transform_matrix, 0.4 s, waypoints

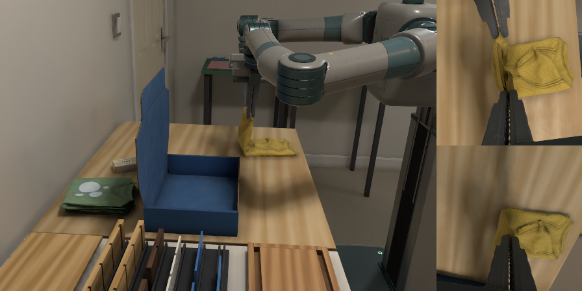R 542 -39 151, -2 23 -97, -100 -9 0, 3. L 532 74 150, 2 -24 -97, -100 -9 0, 3. Base. Camera 581 1382 557, 4 -93 -37, -100 -5 3
right matrix: 0.085 -0.996 -0.019 0.542 -0.968 -0.087 0.234 -0.039 -0.234 -0.001 -0.972 0.151; gripper: 0.003
left matrix: 0.084 -0.996 0.018 0.532 -0.968 -0.086 -0.238 0.074 0.238 0.003 -0.971 0.150; gripper: 0.003
base: 0.000 0.000 0.000

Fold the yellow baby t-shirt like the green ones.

right matrix: 0.085 -0.996 -0.019 0.522 -0.968 -0.087 0.234 -0.041 -0.234 -0.001 -0.972 0.136; gripper: 0.005
left matrix: 0.087 -0.996 0.013 0.512 -0.968 -0.088 -0.237 0.073 0.237 0.008 -0.971 0.136; gripper: 0.000
